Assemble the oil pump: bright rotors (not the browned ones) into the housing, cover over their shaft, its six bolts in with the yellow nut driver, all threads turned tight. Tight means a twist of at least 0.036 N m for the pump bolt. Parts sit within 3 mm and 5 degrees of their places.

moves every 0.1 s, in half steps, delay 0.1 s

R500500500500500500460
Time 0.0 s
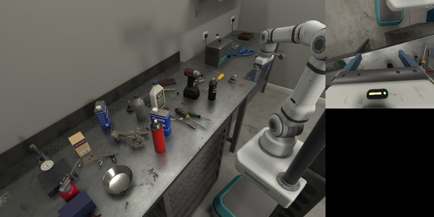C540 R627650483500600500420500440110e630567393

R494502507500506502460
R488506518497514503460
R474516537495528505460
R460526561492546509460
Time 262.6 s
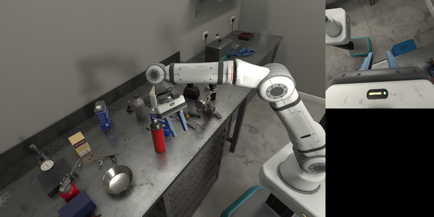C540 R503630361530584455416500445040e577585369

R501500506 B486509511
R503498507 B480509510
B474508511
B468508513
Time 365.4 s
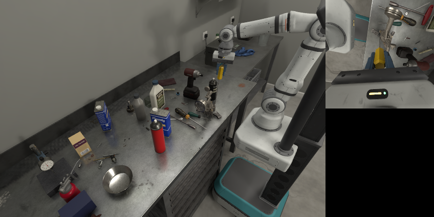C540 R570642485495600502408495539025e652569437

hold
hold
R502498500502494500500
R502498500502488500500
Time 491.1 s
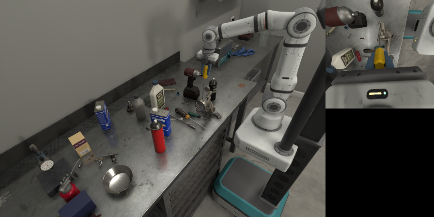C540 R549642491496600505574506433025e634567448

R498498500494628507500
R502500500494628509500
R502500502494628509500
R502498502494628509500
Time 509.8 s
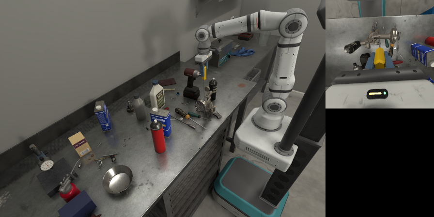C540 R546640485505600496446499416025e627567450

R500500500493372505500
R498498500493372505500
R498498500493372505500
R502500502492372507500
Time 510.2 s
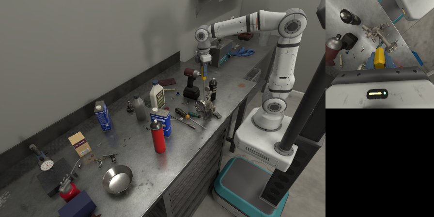C540 R545640485506600496531494405025e627568451

R503500503492372507500
R503498503492372507500
R498498502493372505500
R498500502493372505500
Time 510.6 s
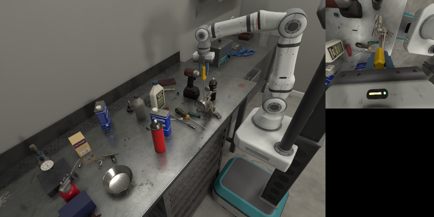C540 R546640485505600496593494465025e627567450

R498500500493372505500
R502500498492372507500
R499500496493380505500
R500500498495422503500
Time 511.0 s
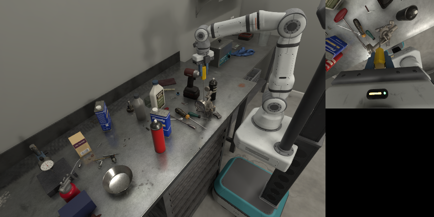C540 R545640485506600496586497551025e627568451

R500500500498468502500
hold
hold
hold
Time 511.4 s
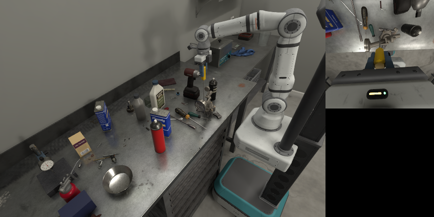C540 R545640485506600496564500577025e627568451

R500502500
R502502498500498500500
R502502498
R502502498
R502502498
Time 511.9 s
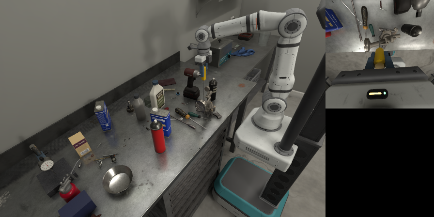C540 R546641485506600496563500578025e627568451

R505500497
R505502495
R505502495
R502504498
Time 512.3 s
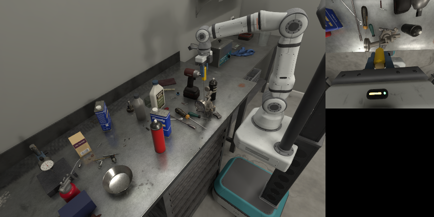C540 R546641484505600496563500578025e628567450

R498506502
hold
hold
R500506500
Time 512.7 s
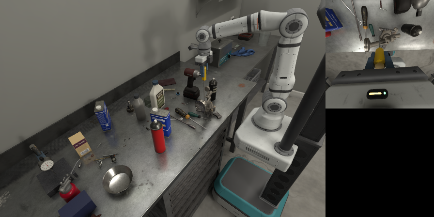C540 R546641484505600496563500578025e628567450

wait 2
R500502500
R500496500
R498496502
R495496505
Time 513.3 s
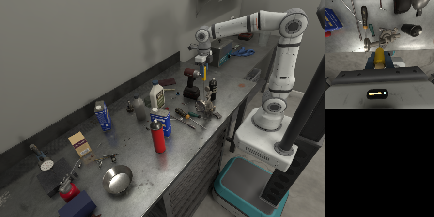C540 R546641484505600496563500578025e628568450

hold
R500500500
hold
hold
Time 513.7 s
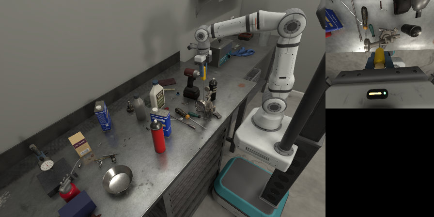C540 R545641485506600496563500578025e627568451

hold
hold
hold
R500500500500502500500
R500502500
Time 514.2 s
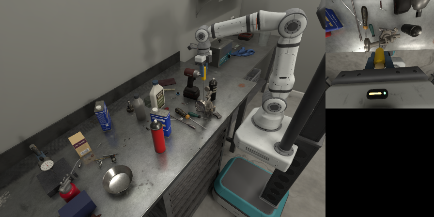C540 R545641485506600496563500577025e627568451

R502502498
R505500495
R507500495
R505500495
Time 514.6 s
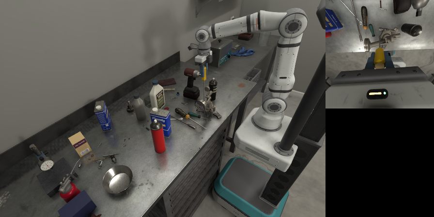C540 R546641484505600496564500577025e628567450

R500502498
R498504502
hold
hold
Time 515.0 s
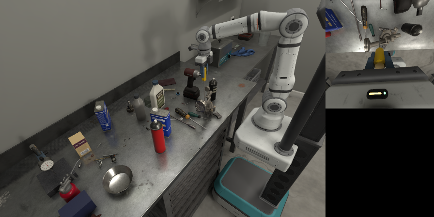C540 R546642484506600496564500577025e627567450

hold
hold
R496500501503550497500
R498500502505598495500
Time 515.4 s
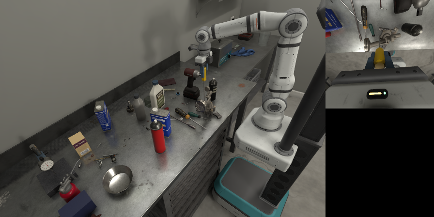C540 R546642484506600496565500576025e627567450

R502500500507626495500
R500500498509626496500
R503498497509628496500
R498498502508628493500
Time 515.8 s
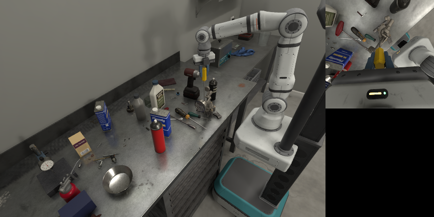C540 R546642484506600496599494490025e627567450

R502498500507628495500
R502498500507628495500
R498500502508628493500
R498500500508628493500
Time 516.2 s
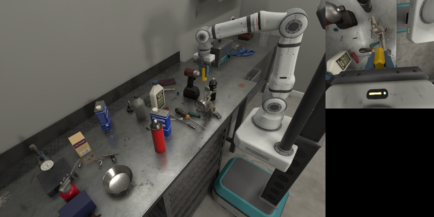C540 R546642484505600496563494423025e628567450

R498500500508628493500
R504498501507626495500
R502498500507628495500
R498498500508628493500
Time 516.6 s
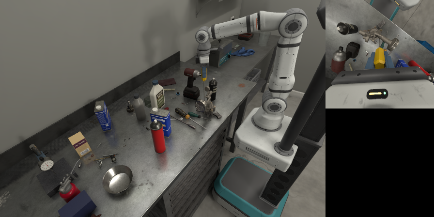C540 R546642484505600496480497402025e627567450

R498500498508628493500
R502500498507628495500
R500500498507628495500
R502498502505628495500
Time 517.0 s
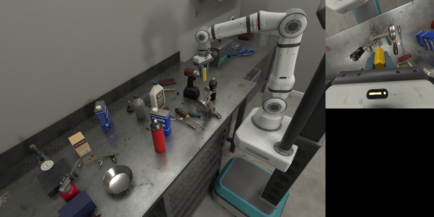C540 R546642484505600496411503454025e627567450

R500498500505628495500
R500498502505628495500
R501498496507628495500
R501500496507628495500
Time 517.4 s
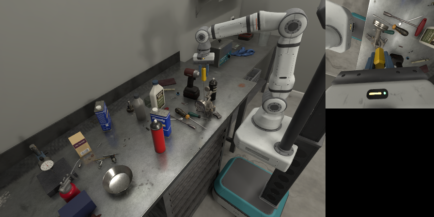C540 R546642484506600496414507550025e627568451

R498500498507628495500
R502498500505620497500
R496492499503578497500
R500488500500526500500
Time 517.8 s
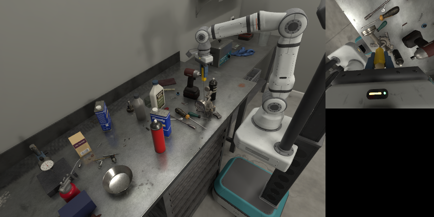C540 R546642484506600496469506595025e627567450

R500490498497458503500
R502496500495406505500
R499500504493378505500
R498500502493372505500
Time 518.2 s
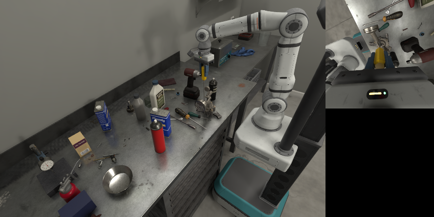C540 R546640484505600496429507570025e627567450

R498500502493372505500
R498498500493372505500
R498498500493374505500
R502498502492374507500
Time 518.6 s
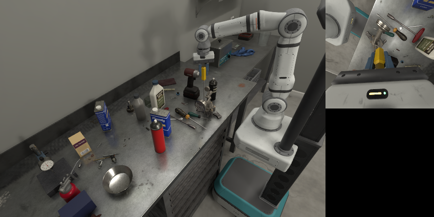C540 R545640484506600496400506500025e627568451

R503498503492372507500
R500500500493372505500
R498500502493372505500
R498500500493372505500
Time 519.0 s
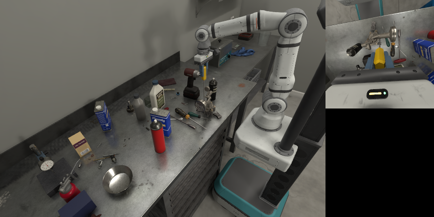C540 R545640485506600496436500423025e627568451

R503498503492372507500
R502498500492372507500
R496500499493372505500
R496500501493372505500
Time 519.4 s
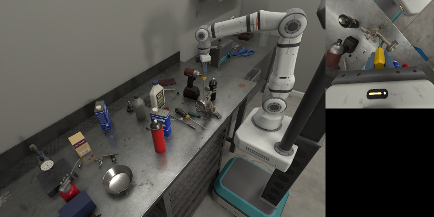C540 R545640485505600495520494402025e627568451

R498500502493372505500
R503498503492372507500
R502498500492372507500
R502498500492372507500
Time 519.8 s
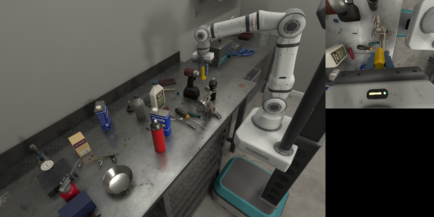C540 R545640485506600496589493454025e626568451

R496500499493372505500
R496500499493372505500
R502500500492372507500
R504500499492382507500
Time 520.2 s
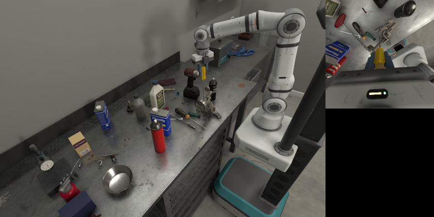C540 R545641485506600496586497550025e626568451

R506500499495422505500
hold
R498500500500494500500
hold
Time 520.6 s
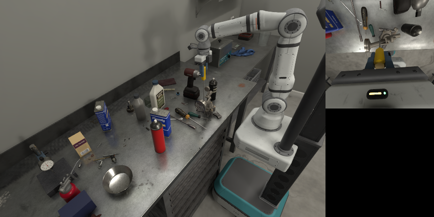C540 R545641485505600495564500577025e627568451

hold
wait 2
R502500498500498500500
R502502498
R502502498
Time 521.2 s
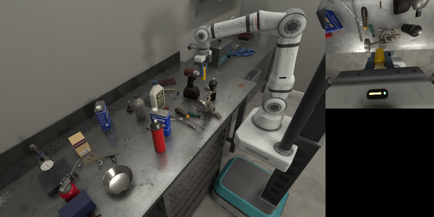C540 R545641485505600496564500577025e627568451

hold
R502500498
R505500497
R507500495
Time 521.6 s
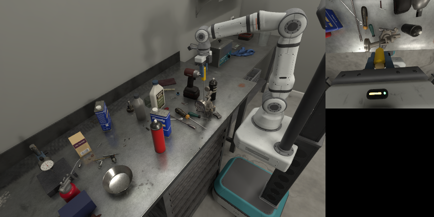C540 R546641485505600496563500577025e627567450

R505502495
R502502498
R496504501498500498500
hold
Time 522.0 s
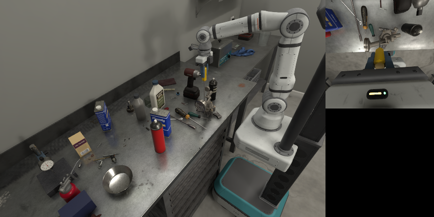C540 R546642484505600496563500577025e628567450

hold
hold
hold
hold
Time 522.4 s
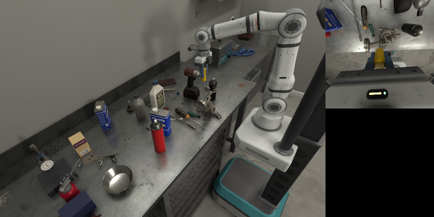C540 R546642484506600496563500577025e627567450

R500498498502544498500
R502498500505590497500
R500498502505614495500
R500498502505616495500
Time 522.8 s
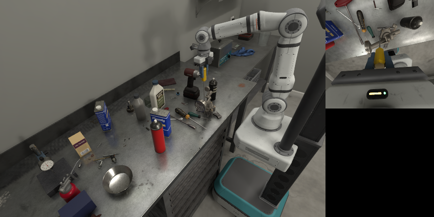C540 R546642484505600496588497547025e627567450

R502500502505616495500
R502500498507616495500
R502500498507616495500
R497498497508616493500
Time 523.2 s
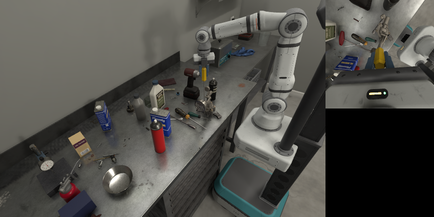C540 R546642484505600495598494479025e628567450

R498498502506616493500
R502498502505616495500
R500500498507616495500
R502500498507616495500
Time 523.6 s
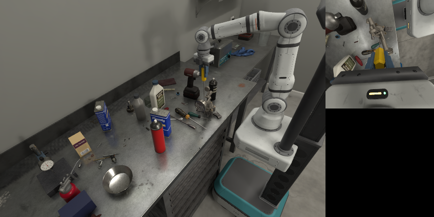C540 R546642485506600495552493415025e627567450

R497500497508616493500
R500500500505616495500
R502498502505616495500
R500498502505616495500
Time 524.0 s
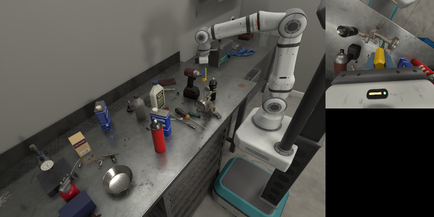C540 R546642484506600496465498406025e627567450

R502498500505616495500
R501500496507616495500
R501500496507618495500
R500500500505610495500
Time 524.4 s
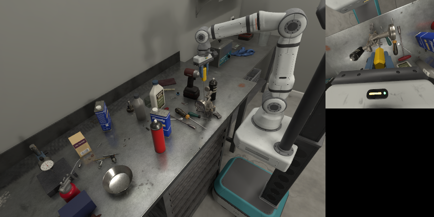C540 R546642484506600496408504461025e628567450

R498500500503572497500
hold
hold
R503498503498500502500
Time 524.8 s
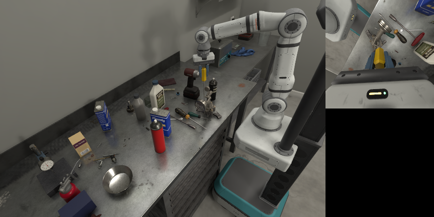C540 R546642484506600496400506502025e627567450

R502498502
hold
R500498498500508500500
R498500500500524498500
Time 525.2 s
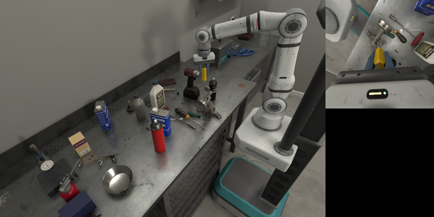C540 R546642484505600496400505502025e627567450

R498500500500536498500
R500500502500542498500
R499498496502542498500
R499498496502542498500
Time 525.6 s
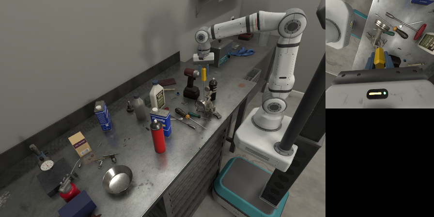C540 R546642485506600495403507523025e627568451

R503498497502532500500
hold
R503500503498506502500
R498500502498502500500
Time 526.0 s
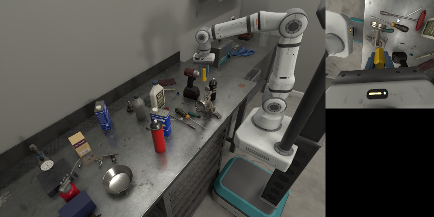C540 R546642484505600496410506543025e628567450

hold
hold
hold
R499498496500496500500
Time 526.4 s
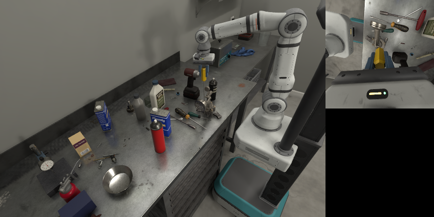C540 R546642484506600496410507543025e627567450

R496498499498490500500
R502492500498486502500
R500488500498486502500
R500488498
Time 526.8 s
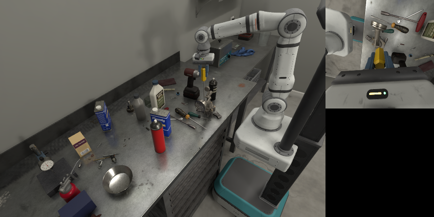C540 R546642484506600496408507538025e627568451

hold
R500500502
hold
hold
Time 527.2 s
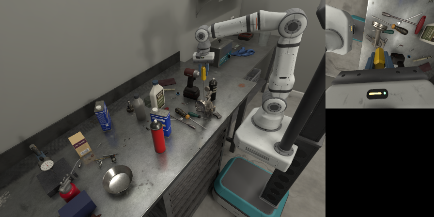C540 R546640484506600495407507535025e627567450

R497496503
R491494504
R484486507
R481478510500500502500
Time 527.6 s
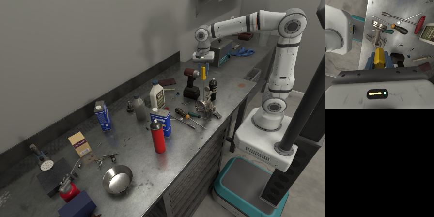C540 R545640485506600495407507535025e627568451

R481460521497500503500
R485440534493502505500
R496418548488506508500
R504406558486508509500
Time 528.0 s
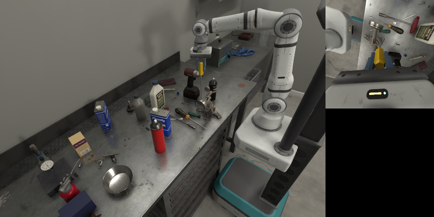C540 R541630490503600492407506536025e623568454

R517398563485508511500
R518402567486506509500
R531418576488506508500
R538436582493504505500
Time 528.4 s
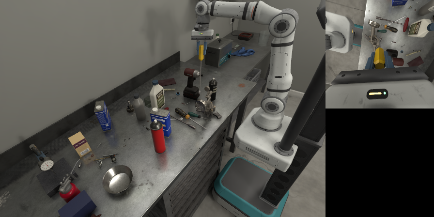C540 R544613501496598483408503540025e621569457

R556458594495502503500
R562472601
R569486607
R572492605
